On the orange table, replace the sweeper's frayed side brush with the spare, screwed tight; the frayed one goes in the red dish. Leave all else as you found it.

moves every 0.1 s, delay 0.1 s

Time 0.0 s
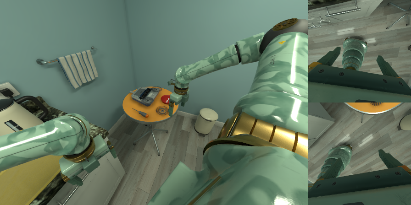C539 R534604363500600500571499571110e586511331 L450604286500600501571500570110e397538238 E456539

hold
B501499500
B502497498
R500500500 L500500500 B505495497
B508492495
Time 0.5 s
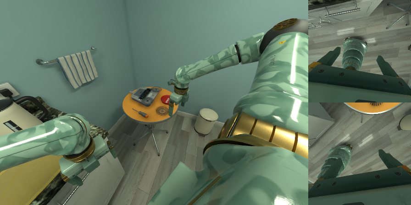C539 R534604363500600500571499571110e586511331 L451604286500600501571500570110e397538238 E456539

B511489494
B513486492
B515484490
B517481488
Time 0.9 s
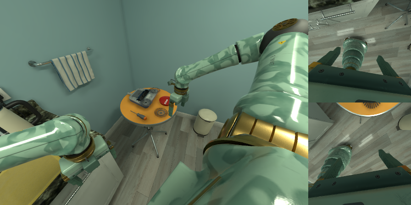C539 R534604363500600500571499571110e586511330 L450604286500600501571500570110e397538236 E456539

B520479487
B522476487
B524474486
B525473484
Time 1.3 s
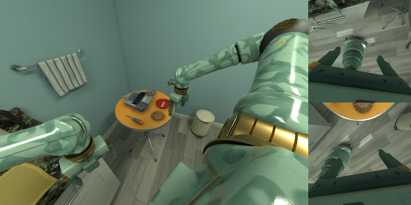C539 R534604363500600500571499571110e585511330 L450604286500600501571500570110e397538236 E456539

B527471483
B528470482
B529468481
B530467480
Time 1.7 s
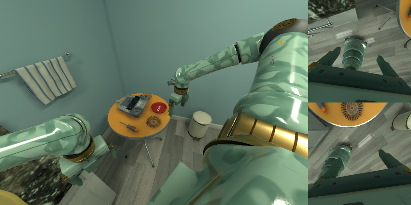C539 R534604363500600500571499571110e585511329 L450604286500600501571500570110e397538235 E456539

B531466480
B531466480
B532466480
B532466480
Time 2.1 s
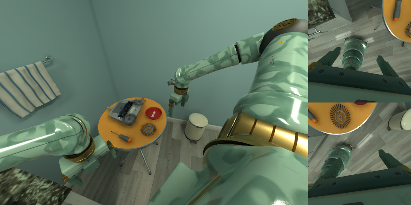C539 R534604362500600500571499571110e585511329 L450604286500600500571500570110e397538235 E456539

B532465480
B531466480
B531466481
B530468481
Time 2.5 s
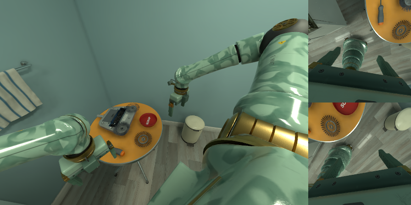C539 R534605362500600500571500571110e585511329 L450604286500600500571500570110e397538235 E456539

B529468482
B527470482
B526471483
B525473484
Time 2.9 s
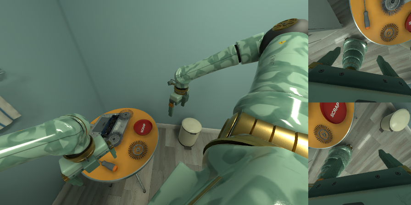C539 R534605362500600500571500571110e585511329 L450604286500600500571500570110e397538235 E456539

B524475486
B521478487
B519480488
B517482489
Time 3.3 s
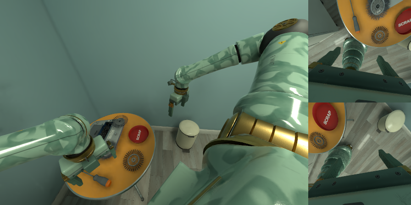C539 R534605362500600500571500571110e586511331 L450604286500600500571500570110e397538238 E456539

B515484491
B512487492
B510490494
B507492495
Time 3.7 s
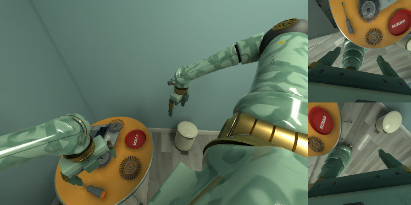C539 R534605362500600500571500571110e586511330 L450604286500600500571500570110e397538236 E456539

B504495497
hold
hold
hold
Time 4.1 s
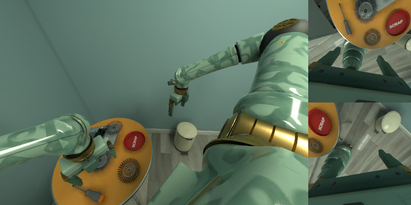C539 R534605362500600500571500571110e586511331 L450604286500600500571500570110e397538238 E456539

hold
hold
E502501
E518505
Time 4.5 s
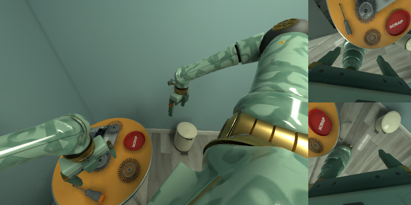C539 R534605362500600500571500571110e586511331 L450604286500600500571500570110e397538238 E456539

E547513
E582523
E611532
E626536
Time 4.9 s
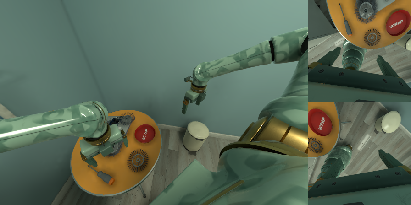C542 R560603354500600500584499555110e605510312 L463603296500600501584500554110e401537259 E467543

E623536
E602530
E568520
hold
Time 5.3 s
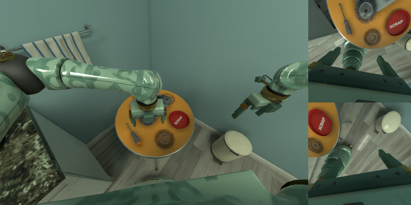C551 R610601313501600500600499509110e630507255 L497600307500600500600500508110e426534304 E495551

hold
hold
hold
hold
hold
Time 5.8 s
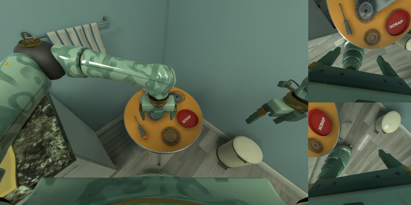C552 R617600304501600500600499501110e632507245 L504600308500600500600500500110e432534311 E500552

R500500500500500500460 L494496503501511499497
R500500500500500500460 L488492507502524498492
R499499499500500500460 L482489510502536497500
R499499499500500500475 L479487512503544497495
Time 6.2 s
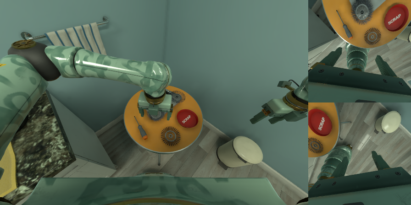C552 R617601304500600500600500501062e632507245 L501598310502600502597498478102e428535310 E500552

L478485513505548497500e469515493
L478485513506548497496
L477486513506548498500
L477485514507548498495
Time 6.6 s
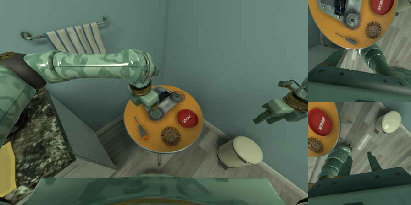C552 R617600304500600500600500501046e632506245 L491592315509599505562498422093e416540307 E500552

L478486513508547499500
L478485513509547499495e477515488
L478485513510548499500
L477486514511548500496
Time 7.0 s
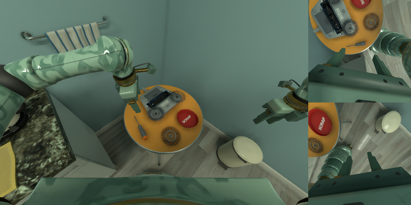C552 R617600304500600500600500501046e632506245 L482585321516598509499509400083e405545303 E500552

L477486514512547500500
L478485513512546501495
L478485513513546501500e487513488
L478485513514547502495e488514488
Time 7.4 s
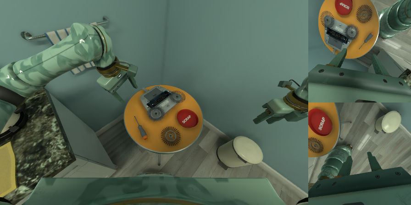C552 R617600304500600500600500501046e632507245 L473579326522597512438524425074e397550297 E500552

L477485514515547502500e490513489
L478485513515546502495e492512490
L478486513516545503500e494512491
L478485513517545503496e496512493
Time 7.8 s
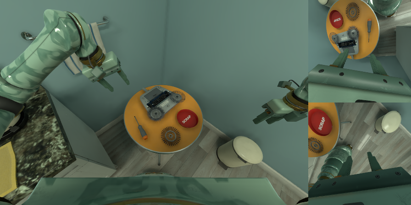C552 R617601304500600500600500501046e632507245 L463573332529594515406531486064e392556292 E500552

L478485514518545504500
L478485514519545504495
R500499500 L478485513519545504500
L478485512519543504497
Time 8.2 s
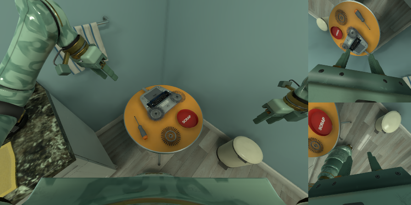C552 R617600304500600500600500501046e632507245 L454567338535592519417521552055e391560290 E500552

L481487511517536504500
L486491509514528504500e500502499
L492495505509516503500
L497497502504506501500
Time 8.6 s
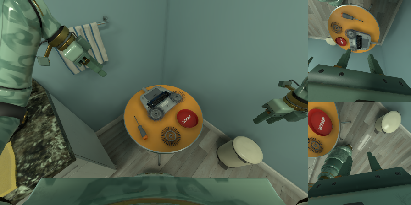C552 R617600304500600500600500501046e632507245 L447562342540589521451501587052e391563289 E500552

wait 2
L500500499
R500500500
R500501500501499501500
R499504502502497503500
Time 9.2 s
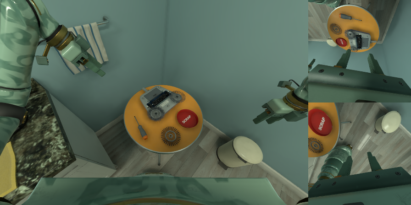C552 R617600304500600500600500501046e632507245 L447562342540589522452500588052e391563289 E500552

R499507503502495504500e507516495
R498509504503494505500e509523493
R496512505504493506500e510528491
R493515508505491508500e510534492
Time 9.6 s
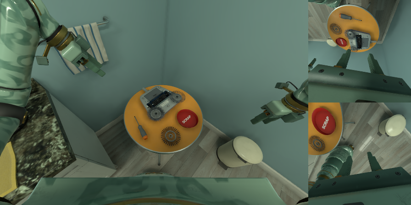C552 R616604306494600503599506508046e634513243 L447562342540589522452500588052e391563289 E500552

R489518510506488509500e509539493
R484520513507486509500e507546497
R478522516508484510500
R471523519509481510500
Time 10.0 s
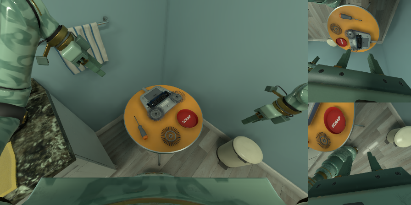C552 R612611309482598508596516524046e638529240 L447562342540589522452500588052e391563289 E500552

R462523523510479511500e496558510
R453522527512476511500e491557516
R444519531514474511500e484556525
R435515532515471510500e478555531
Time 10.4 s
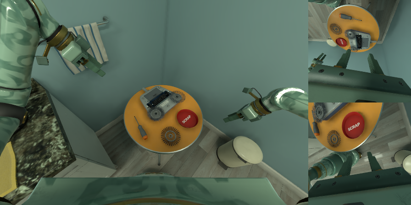C552 R594622320461591513577525559046e637552244 L447562342540589522452500588052e391563289 E500552

R425509533517469510500e471552537
R417503534519467509500e464546543
R410495532520466508500e458538547
R405487529522465507500e452530550
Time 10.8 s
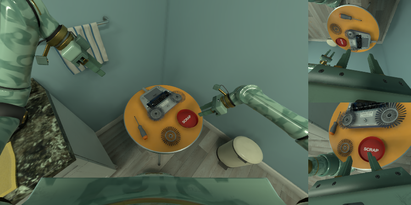C552 R561625334442581511539515591046e625574259 L447562342540589522452500588052e391563289 E500552

R402480524524464506500e447522550
R401475516525462504500e443513550
R403474507525461502500e441504548
R408477497525459498500e440496544
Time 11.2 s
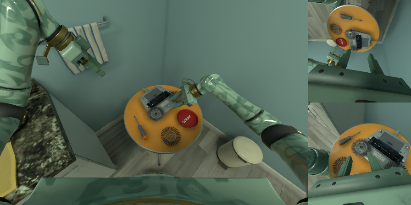C552 R521617343433574502485483598046e603583280 L447562342540589522452500588052e391563289 E500552

R417484487525456494500e439490539
R428492480525454490500e440484534
R442501476524453487500e443480528
R456506476523453484500e447477522
